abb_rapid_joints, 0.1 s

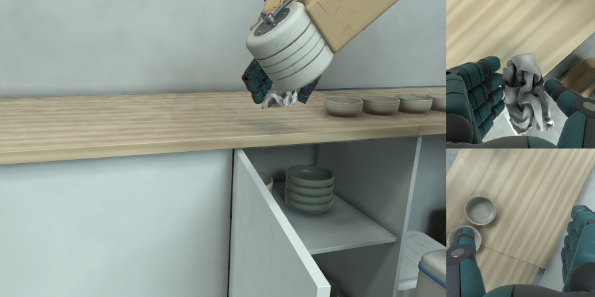R joints 76 4 48 38 -103 -1, 698 36 1171, 9 42 -90, 86 43 29, 156, tips 0 -96 181, 43 93 184, 14 93 184, -14 93 184, -43 93 184. L joints -2 50 127 54 -82 76, 445 327 982, 42 -22 -88, -66 -74 -13, 72, tips 0 55 180, 43 -43 183, 14 -43 183, -14 -43 183, -43 -43 183. Torso joints 603. Camera -563 826 1164, 90 -31 -29, -32 -95 3
T_ROB_R: MoveAbsJ [75.6,4.2,48.0,37.6,-103.2,-1.0], vmax, fine, tool0;
T_ROB_R: g_MoveTo 156.4;
T_ROB_R: Set_thumb [0.0,-95.8,180.6];
T_ROB_R: Set_index [42.7,92.9,183.7];
T_ROB_R: Set_middle [14.2,92.9,183.7];
T_ROB_R: Set_ring [-14.2,92.9,183.7];
T_ROB_R: Set_little [-42.7,92.9,183.7];
T_ROB_L: MoveAbsJ [-1.7,49.7,127.0,54.1,-82.4,75.7], vmax, fine, tool0;
T_ROB_L: g_MoveTo 72.3;
T_ROB_L: Set_thumb [0.0,55.1,179.6];
T_ROB_L: Set_index [42.7,-43.0,183.1];
T_ROB_L: Set_middle [14.2,-43.0,183.1];
T_ROB_L: Set_ring [-14.2,-43.0,183.1];
T_ROB_L: Set_little [-42.7,-43.1,183.1];
Set_torso [603.1];

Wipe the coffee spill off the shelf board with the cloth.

T_ROB_R: MoveAbsJ [75.7,4.3,47.7,37.7,-103.2,-1.1], vmax, fine, tool0;
T_ROB_R: Set_index [42.7,92.8,183.7];
T_ROB_R: Set_middle [14.2,92.8,183.7];
T_ROB_R: Set_ring [-14.2,92.8,183.7];
T_ROB_R: Set_little [-42.7,92.8,183.7];
T_ROB_L: MoveAbsJ [1.0,52.5,120.8,54.4,-79.4,77.6], vmax, fine, tool0;
T_ROB_L: g_MoveTo 57.3;
T_ROB_L: Set_thumb [0.0,49.0,179.3];
T_ROB_L: Set_index [42.7,-40.3,182.7];
T_ROB_L: Set_middle [14.2,-40.3,182.7];
T_ROB_L: Set_ring [-14.2,-40.3,182.7];
T_ROB_L: Set_little [-42.7,-41.2,183.5];
